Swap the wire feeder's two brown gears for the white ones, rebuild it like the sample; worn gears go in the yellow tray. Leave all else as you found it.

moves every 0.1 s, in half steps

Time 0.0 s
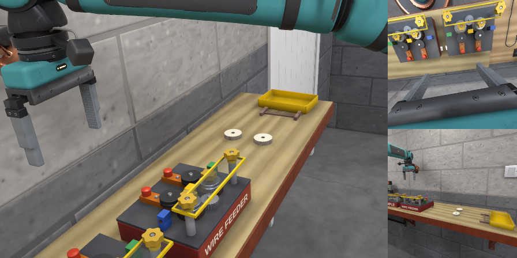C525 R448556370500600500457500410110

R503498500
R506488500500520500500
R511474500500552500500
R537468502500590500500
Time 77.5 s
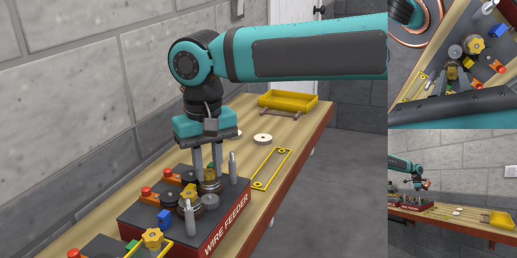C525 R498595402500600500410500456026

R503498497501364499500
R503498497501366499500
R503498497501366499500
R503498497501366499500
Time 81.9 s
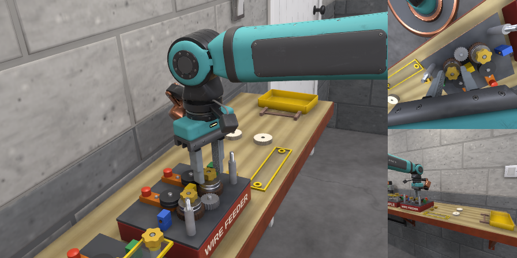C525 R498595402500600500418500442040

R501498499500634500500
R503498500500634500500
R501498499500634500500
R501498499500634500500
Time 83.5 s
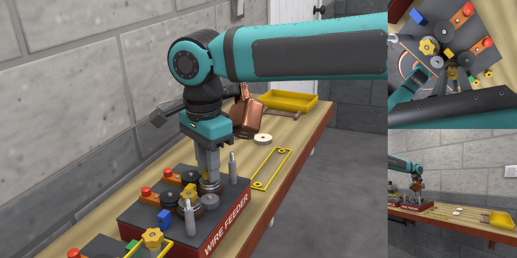C525 R498595402500600500438500578026

R501498499500366500500
R501498499500366500500
R501498499500366500500
R501498499501366499500
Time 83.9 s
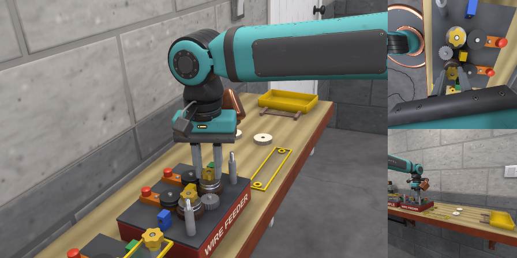C525 R498595402500600500400500510026

R501498499501366499500
R501498499501366499500
R501498499501366499500
R501498499501366499500
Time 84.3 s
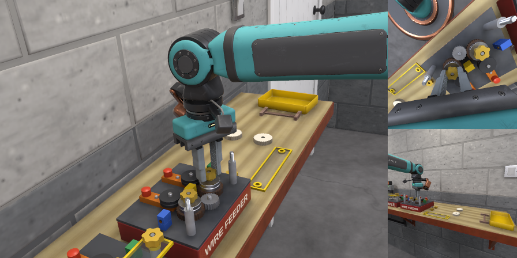C525 R498595402500600500424499435026

R501498499501366499500
R501498499501366499500
R501498499503366500500
R501498499503366500500
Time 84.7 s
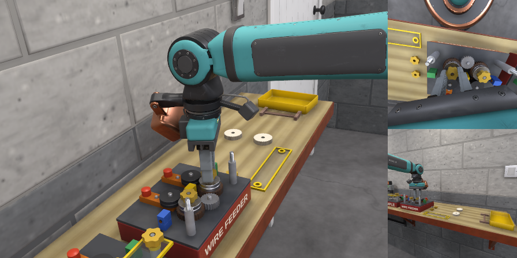C525 R498595402500600500494500400026

R501498499503366500500
R501498499501366501500
R501498499501366501500
R501498499501366501500
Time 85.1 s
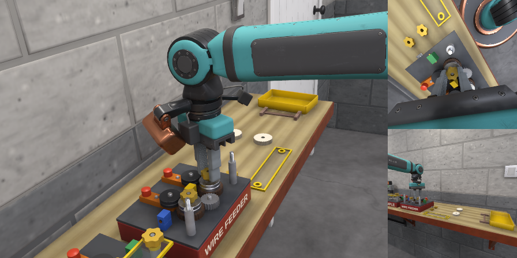C525 R498595402500600500568500427026

R501498499501366501500
R501498499501366501500
R501498499501366501500
R501498499500366500500
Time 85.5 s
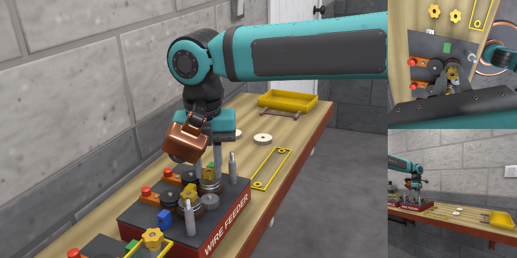C525 R498595402500600500600500499026

R501498499500366500500
R501498499500366500500
R501498499500382500500
R501498499500424500500
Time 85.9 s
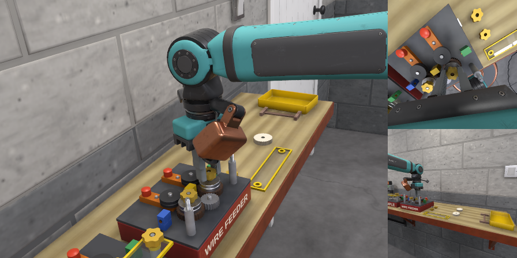C525 R498595402500600500574500568026

hold
R501498499500492500500
hold
hold
R501498499500500500514
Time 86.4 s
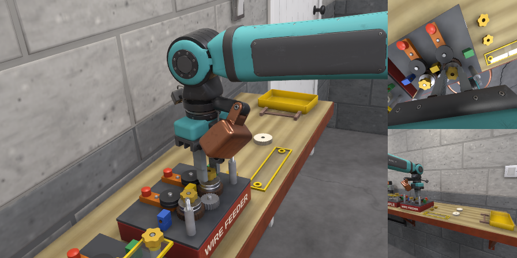C525 R498595402500600500568500573026

hold
hold
hold
R503498500500516500500
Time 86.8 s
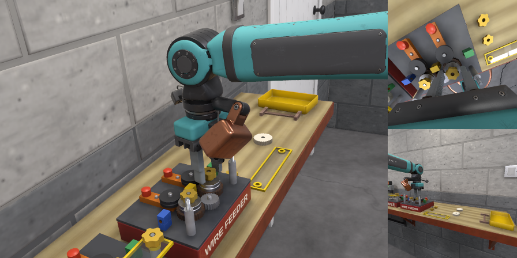C525 R498595402500600500568500573040

R503498500501558501500
R501498499501600501500
R501498499501626501500
R501498499499634501500
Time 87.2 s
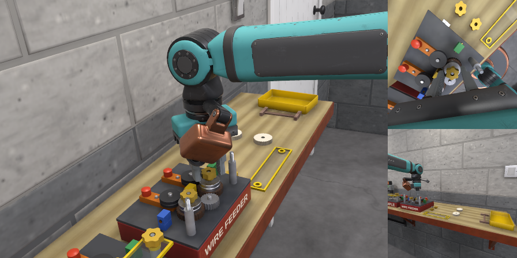C525 R498595402500600501597500525040

R501498499499636501500
R501498499499636501500
R501498499500634500500
R503498500500634500500
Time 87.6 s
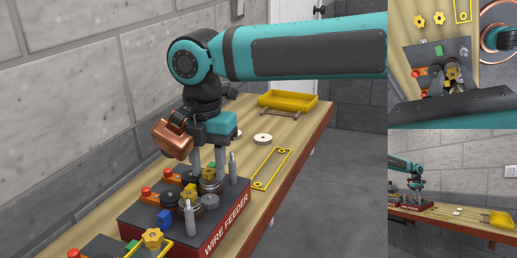C525 R498595402500600500585500447040

R503498500501634501500
R503498500501634501500
R501498499501634501500
R501498499500634500500
